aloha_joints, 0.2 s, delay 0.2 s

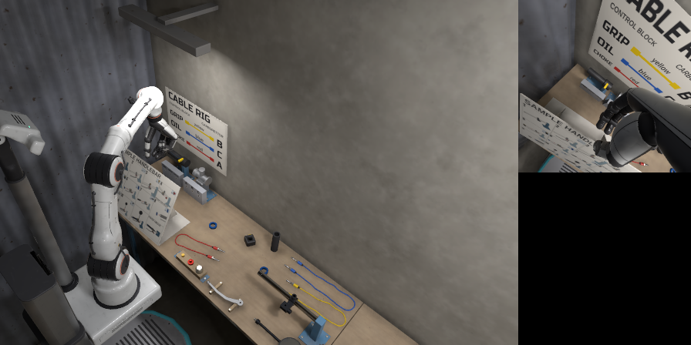R joints -34 12 82 -33 95 4, 485 316 311, -49 -2 -87, 87 3 -49, 22, tips 21 45 176, 34 88 178, 9 88 178, -14 57 94, -31 55 85. Torso joints 528. Base. Camera -222 -851 1439, 58 46 -68, 67 -74 8
[-0.595, 0.214, 1.427, -0.574, 1.663, 0.062, 0.16, 0.021, 0.045, 0.176, 0.034, 0.088, 0.178, 0.009, 0.088, 0.178, -0.014, 0.057, 0.094, -0.031, 0.055, 0.085, 0.528, 0.000, 0.000, 0.000]

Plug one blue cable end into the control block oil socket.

[-0.593, 0.223, 1.408, -0.579, 1.680, 0.050, 0.20, 0.021, 0.039, 0.178, 0.033, 0.097, 0.181, 0.008, 0.083, 0.175, -0.014, 0.057, 0.093, -0.030, 0.055, 0.085, 0.528, 0.000, 0.000, 0.000]
